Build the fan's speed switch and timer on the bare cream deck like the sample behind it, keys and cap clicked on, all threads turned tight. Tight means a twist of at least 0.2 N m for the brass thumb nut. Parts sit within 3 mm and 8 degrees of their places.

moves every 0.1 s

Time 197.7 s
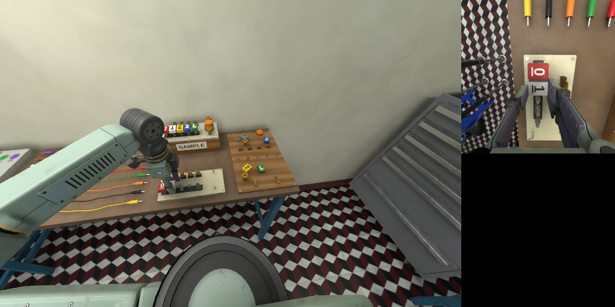C547 R448618322500600500486500599033e408562241 E493547

R500511500
R500514500
R500515500
hold
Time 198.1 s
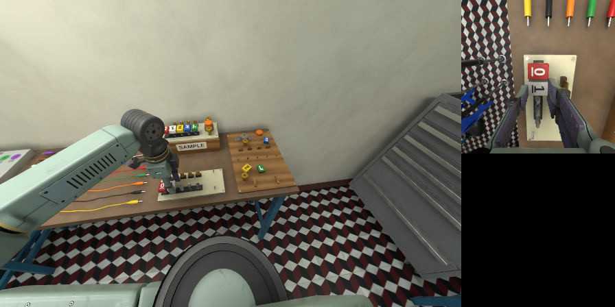C547 R448618322500600500486500599033e407562242 E493547

hold
R500509500
R500504500
R500500500
R500498500
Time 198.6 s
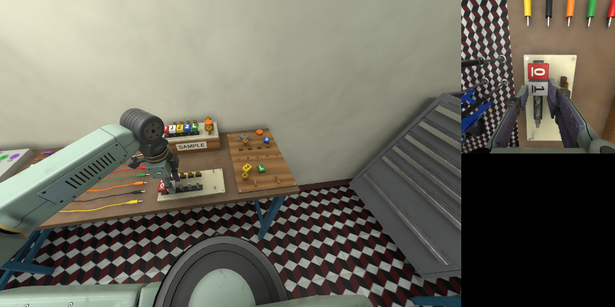C547 R448618322500600500486500599033e408562241 E493547

hold
hold
R500497500500500500513
hold
hold
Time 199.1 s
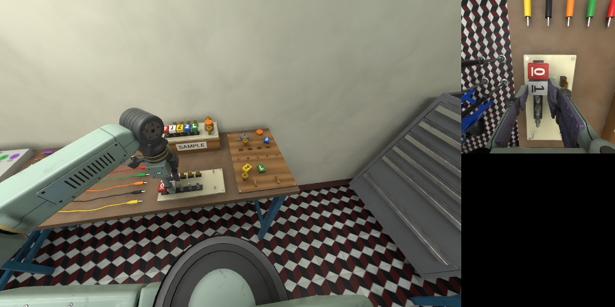C547 R448617322500600500486500599037e408561241 E493547

R500500500
hold
hold
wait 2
R500495500
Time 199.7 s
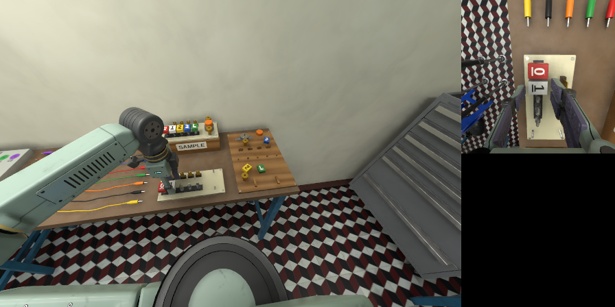C547 R448617322500600500486500599046e408561241 E493547

R502489501500501500500
R510486504500504500500
R520489508500508500500
R535494515500514500500
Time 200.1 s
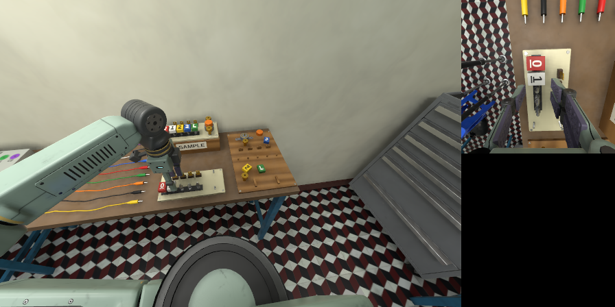C547 R452612324500600500491500600046e408559245 E493547

R549498520500519500500e503497550
R559500524500524500500e507497562
R565500526500526500500e513496569
R566500527500526500500e520495571
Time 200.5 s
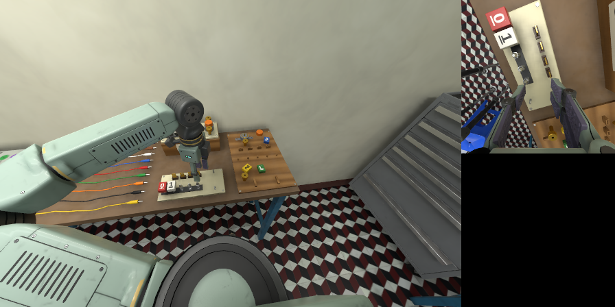C547 R474612333500600500523500597046e411557268 E493547

R566500527500527499500e527497570
R566500527500527499500e532500568
R562501525500525499500
R556503522501522499500
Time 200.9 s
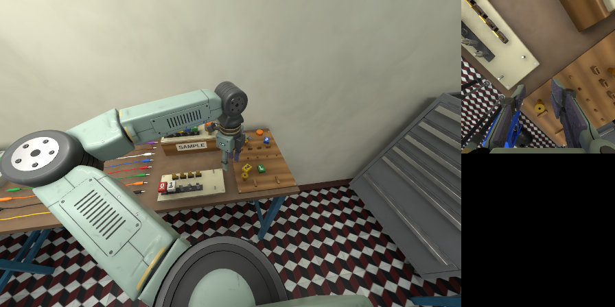C547 R501612343500600499557501582046e424556297 E493547

R544507518501517500500
R527511512501511500500
R512513506501505499500
R504509502500502499500
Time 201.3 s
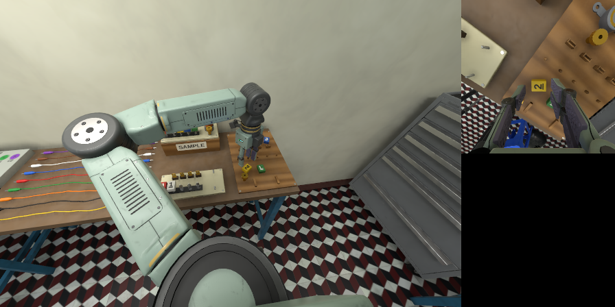C547 R514616348499600500570501571046e433557308 E493547

hold
hold
hold
hold
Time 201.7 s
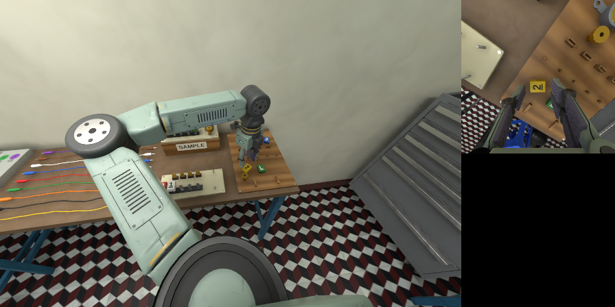C547 R515617348500600499571500571046e434558309 E493547

R499501500501499500500
R499503499
R500508499
R500514500
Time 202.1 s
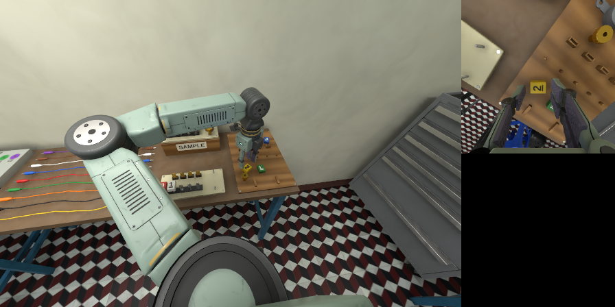C547 R514619348500600500570500571046e433558308 E493547

R500517500
R500518500
R500514500
R500509500
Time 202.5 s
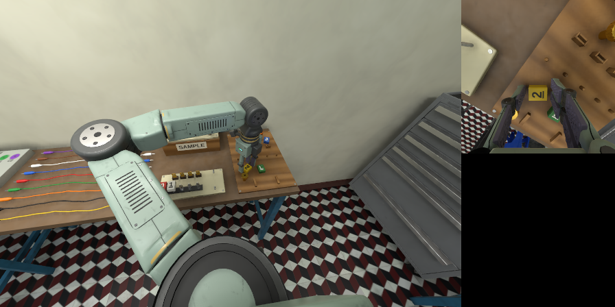C547 R514625348500600500570500571046e433561309 E493547

R500504500
hold
hold
hold
R500500500500500500476
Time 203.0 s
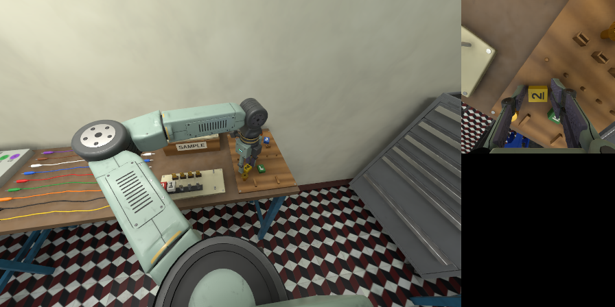C547 R514626348500600500570500571046e433561309 E493547

hold
hold
hold
hold
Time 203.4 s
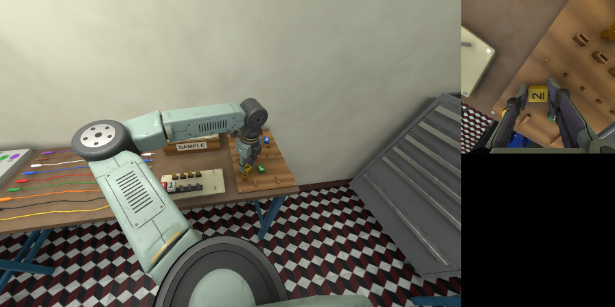C547 R514626348500600500570500571034e433561309 E493547

hold
hold
hold
hold
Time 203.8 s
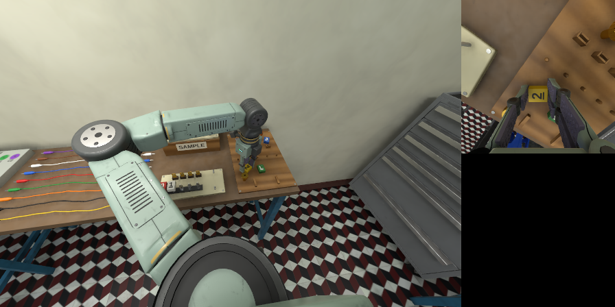C547 R514626348500600500570500571033e433561309 E493547

hold
R500493500
R500485500
R499475499500501500500
R497470498500503500500e498491495
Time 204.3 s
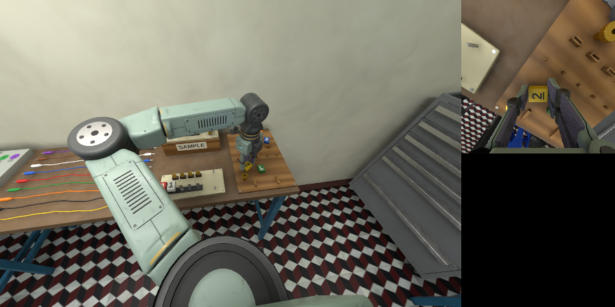C547 R514621348500600500571500571033e433559308 E493547

R491470496499509500500
R483477493499517500500
R473488489499529500500
R465496485500538500500
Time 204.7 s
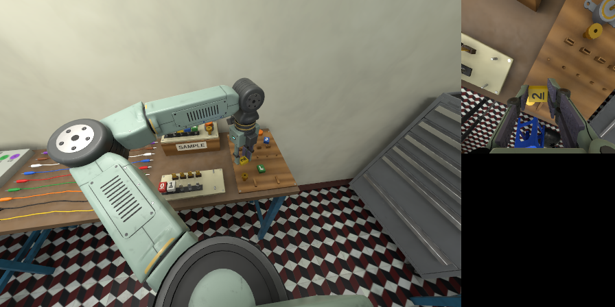C547 R508611345500600500585500552033e428558303 E493547

R458500482500545500500
R455500480500549500500e472511459
R454501480499551501500e473507455
R453500480499552501500e477499451
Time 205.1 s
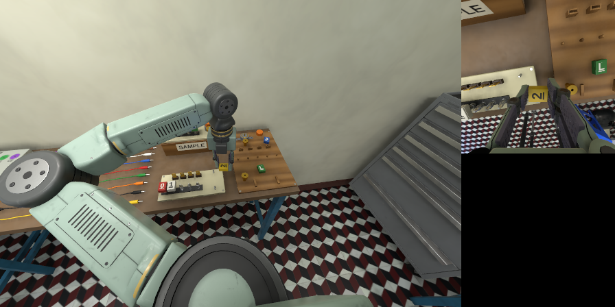C547 R490611338501600501599500488033e416563286 E493547

R453500479499552501500e479502449
R453500479500552501500e483498446
R453501480500552500500e487499446
R455500481499550500500e490500449
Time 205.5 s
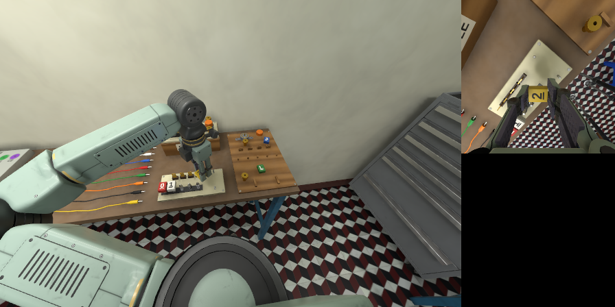C547 R471611329500600501566500425033e409564264 E493547

R461500483499543501500e494499457
R468500486499536501500e497497465
R478500490500525501500e499499476
R487501494500516500500
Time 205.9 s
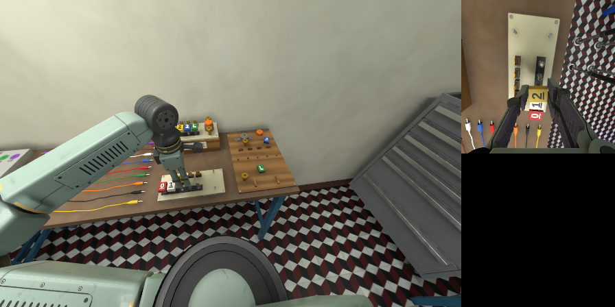C547 R457611323500600500521500402033e407564249 E493547

R494505498
R498508500499503500500
R500507500
hold
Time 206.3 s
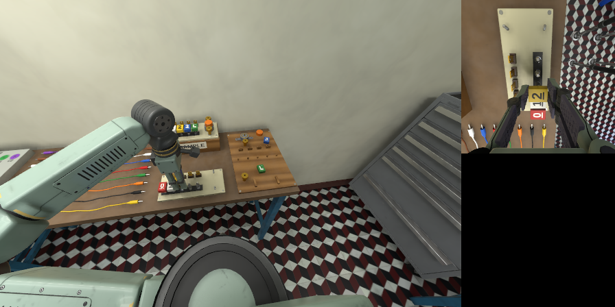C547 R456613323500600499514499401033e407566248 E493547

hold
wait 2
R500501500
R501503501
R501507501
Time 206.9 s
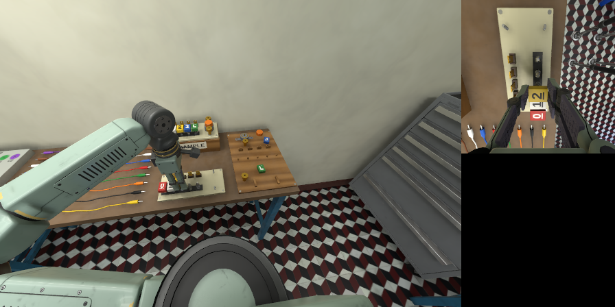C547 R456614323500600500514500401033e407566248 E493547

R500510500
R500510499
R500508500
R500507500
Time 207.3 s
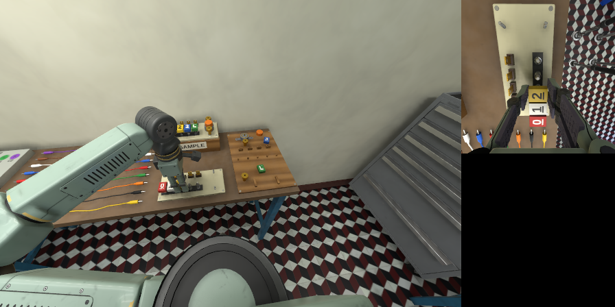C547 R456618323500600500514500401033e406568248 E493547

R500508500
R500512500
R500515500500500500500
hold
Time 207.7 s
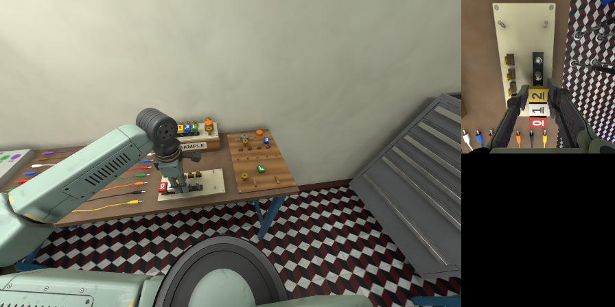C547 R456618323500600500514500401033e406569249 E493547

hold
R500509500
R500504500
R500501500
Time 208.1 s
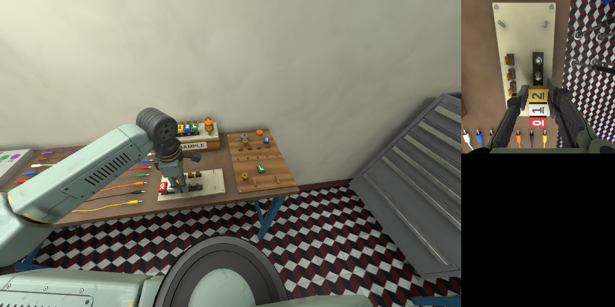C547 R456618323500600500514500401033e406568248 E493547

R500498500
hold
hold
R500498500499500500511
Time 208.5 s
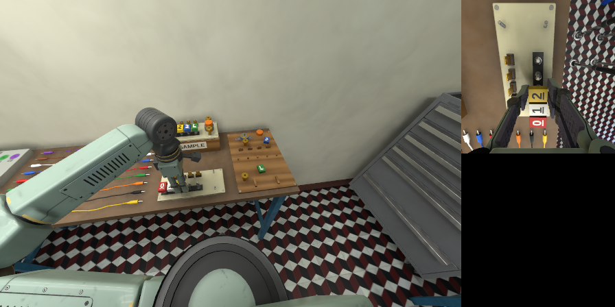C547 R456618323500600500514500401033e406568248 E493547

hold
hold
R500499500500500501500
hold
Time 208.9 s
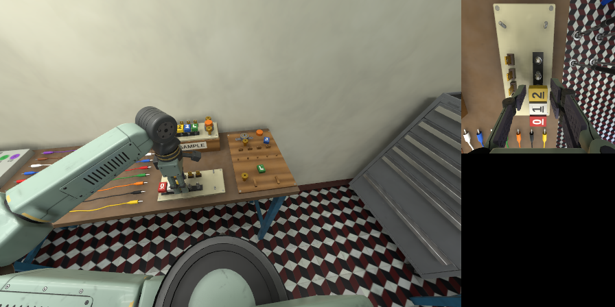C547 R456617323500600500514500401044e406568248 E493547

hold
hold
R500495500
R501489501
R505486504
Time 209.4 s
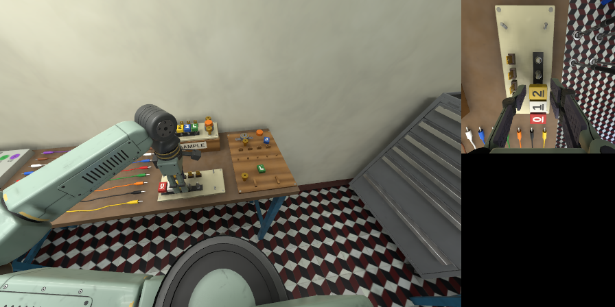C547 R456615323500600500514500401044e407566248 E493547

R510488508500501500500
R519494515500502500500
R528498521500504500500
R539500529500505500500
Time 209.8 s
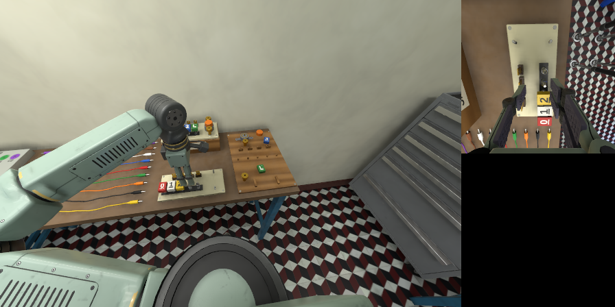C547 R463612329500600500511500401044e408563258 E493547

R546500535500506500500
R552500540500506499500
R555500542500507499500
R556500542501507500500
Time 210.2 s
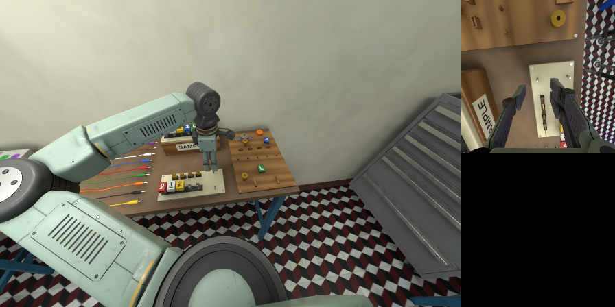C547 R484612344500600499502499400044e416559285 E493547

R556500543501507500500
R558500544501507499500
R556500544501507499500
R556500543501507500500
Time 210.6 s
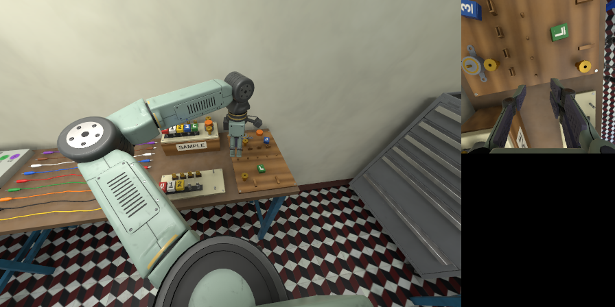C547 R507612362500600499492499400044e434558309 E493547

R556500543501507500500
R555500542501507500500
R553500541501506499500
R547501537501506499500
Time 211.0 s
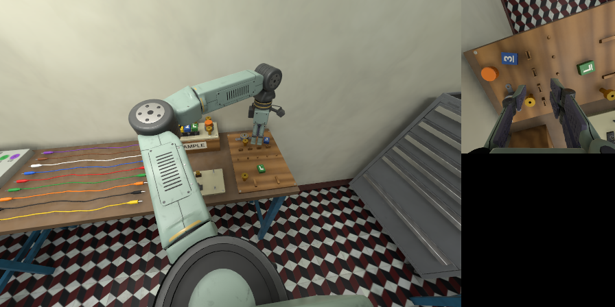C547 R530612379500600499483499402044e458558326 E493547

R539503532502505500500
R529510524502504500500
R521517517
R510518510501501499500
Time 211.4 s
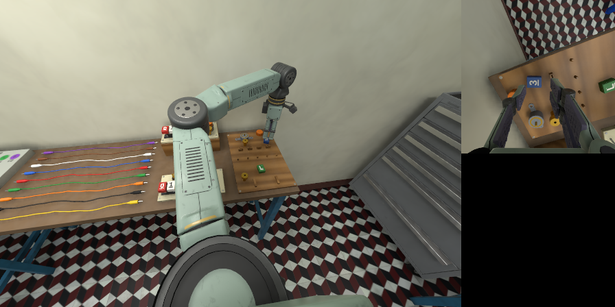C547 R543615389499600500477499403044e473561333 E493547

R504514505
R501508502
hold
hold
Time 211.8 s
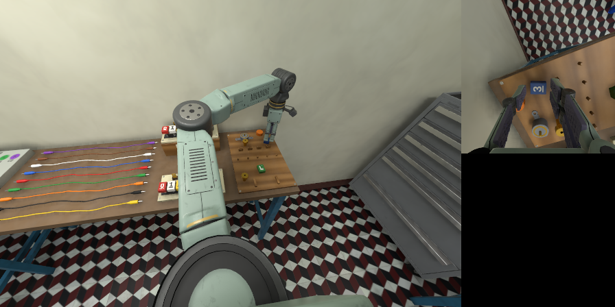C547 R545619390500600500477500403044e474563333 E493547

hold
hold
R500502500500500500495
R500504500
R500510500
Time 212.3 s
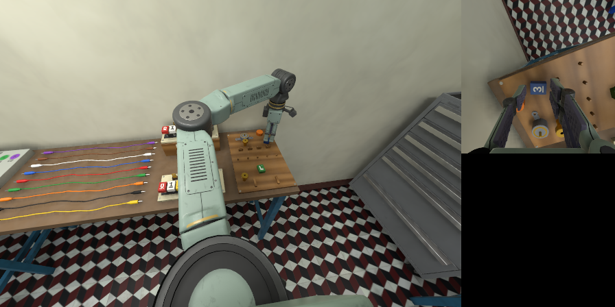C547 R545620390500600500477500403041e474564333 E493547

R500515500
R500515500
R500511500
R500506500
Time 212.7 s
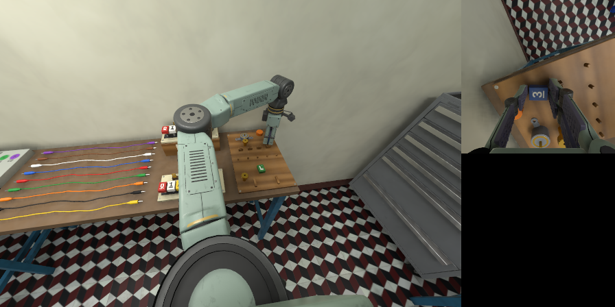C547 R545625390500600500477500403039e474566334 E493547

hold
hold
hold
R500499500500500500483
hold
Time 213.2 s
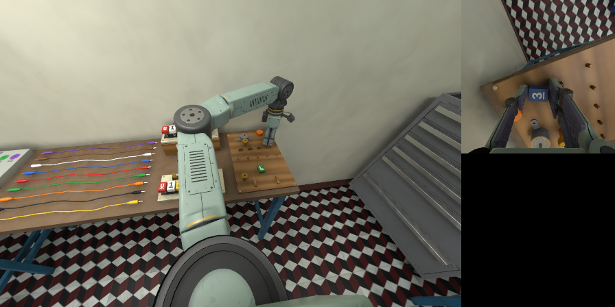C547 R545626390500600500477500403038e474567334 E493547

R500500500
hold
hold
hold
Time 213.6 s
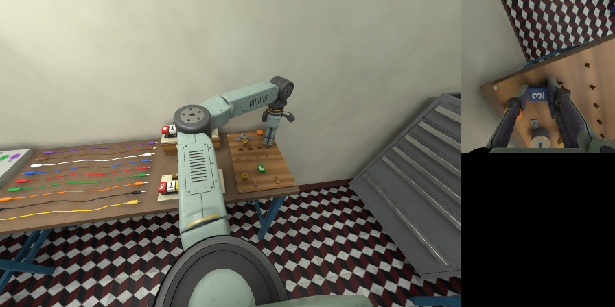C547 R545626390500600500477500403033e474566334 E493547

hold
hold
hold
hold
R500493500
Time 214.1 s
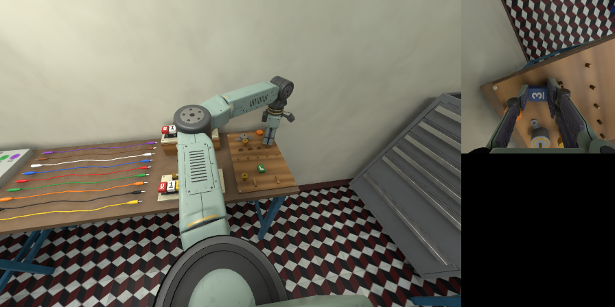C547 R545626390500600500477500403033e474566334 E493547

R499485499
R497474497500499500500
R492468494
R483470487500498500500
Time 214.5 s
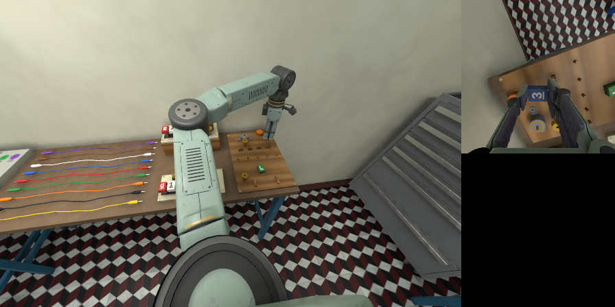C547 R543615388500600500478501403033e472562332 E493547

R474478479500497500500
R463489470499495500500
R455496464499494500500
R449500459499493500500
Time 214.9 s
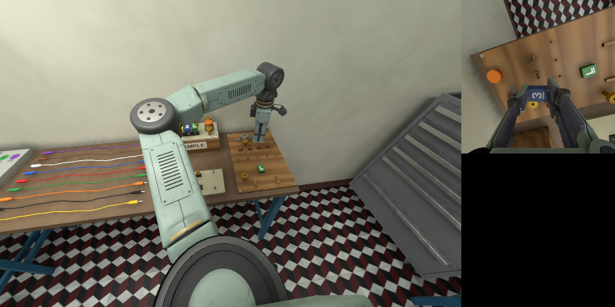C547 R527611376501600501485501401033e456557325 E493547

R446500456499493500500
R444500454499493501500
R444501454498492501500e448502453
R443501453498492500500
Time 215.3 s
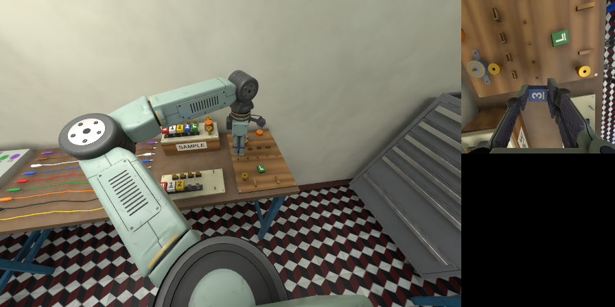C547 R504611357500600501495501400033e433556307 E493547

R444501454499493500500
R443500454499493500500
R444500454499492500500
R447501457498493500500
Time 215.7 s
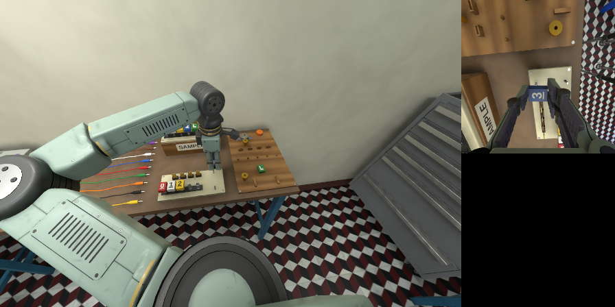C547 R481611339501600501506501400033e415559282 E493547

R449501459499493501500
R458500466499494501500
R468500473499496500500
R478501482499498500500
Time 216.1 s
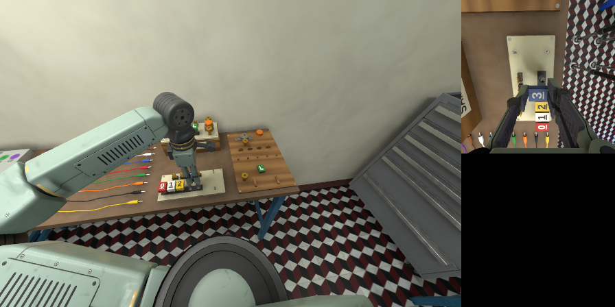C547 R465611326500600500513500401033e408562258 E493547

R486502489499498500500
R494505495
R498508498
R500506500
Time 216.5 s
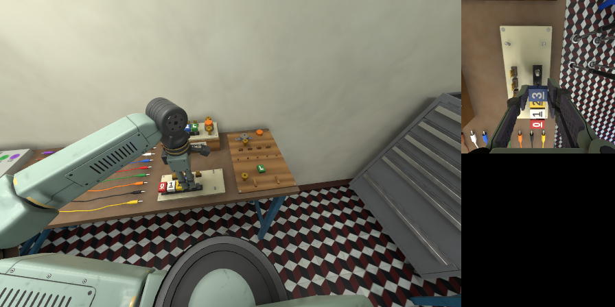C547 R463613324500600500514499401033e407564254 E493547

R500503501
hold
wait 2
R500501500
R500502500
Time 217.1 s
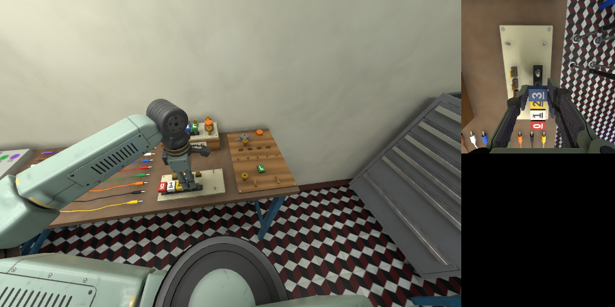C547 R463614324500600500514500401033e407564254 E493547

R501506500
R501510500
R500510500
R499508500
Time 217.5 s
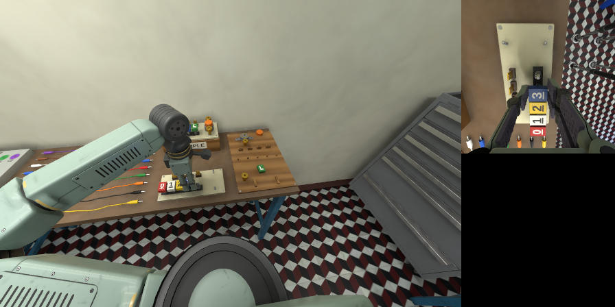C547 R463617324500600500514500401033e407566254 E493547

R500507500
R500509500
R500512500
R500515500
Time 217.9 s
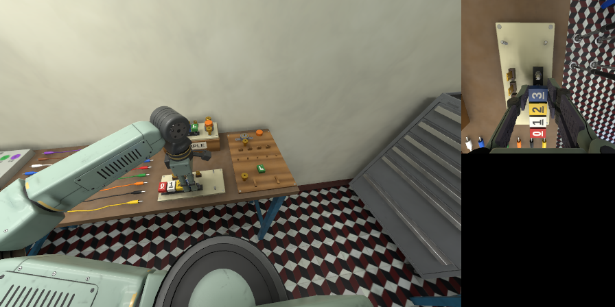C547 R463618324500600500514500401033e407566254 E493547

R500515500
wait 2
R500509500500500500500
R500504500
R500501500
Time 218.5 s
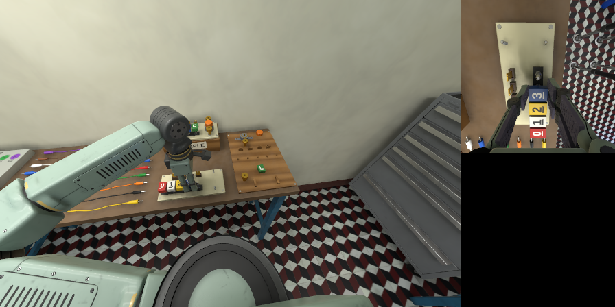C547 R463618324500600500514500401033e407566254 E493547

R500498500
hold
hold
R500497500500500500513
hold
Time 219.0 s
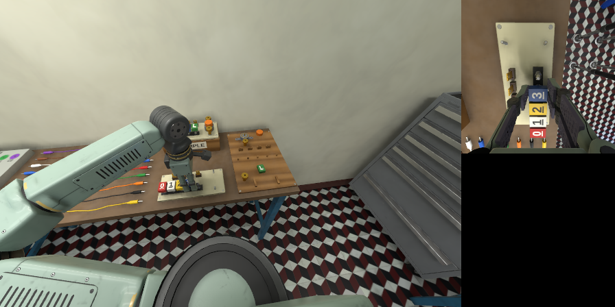C547 R463617324500600500514500401035e407566253 E493547

hold
hold
R500501500
hold
hold
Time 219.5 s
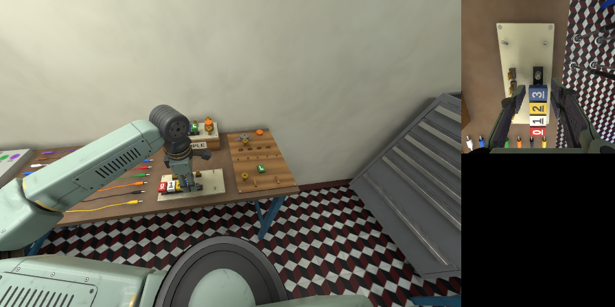C547 R463617324500600500514500401046e407566254 E493547

hold
R500494500
R502488501
R510487504
R521490507
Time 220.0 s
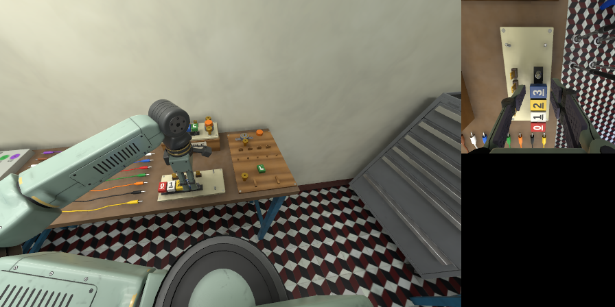C547 R465613324500600500514500401046e407563255 E493547

R538494513500499500500
R551498518
R562500521500498500500
R566501523
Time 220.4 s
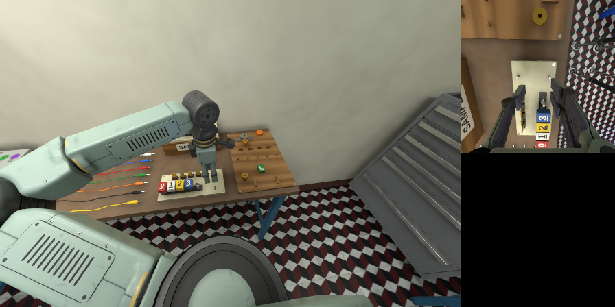C547 R484612331500600500516500401046e413557276 E493547

R568500523500498500500
R569500523
R568500523501498499500
R564502522
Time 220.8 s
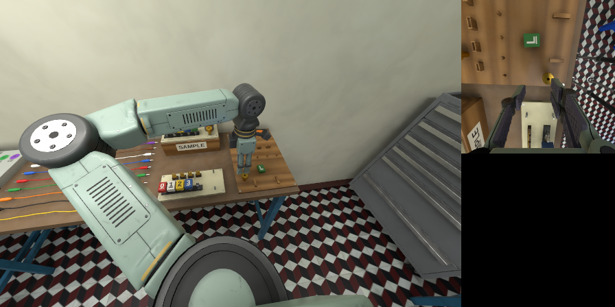C547 R512612340499600499518500402046e430551302 E493547

R556508519501499499500
R544515515501499499500
R527518510
R514516505
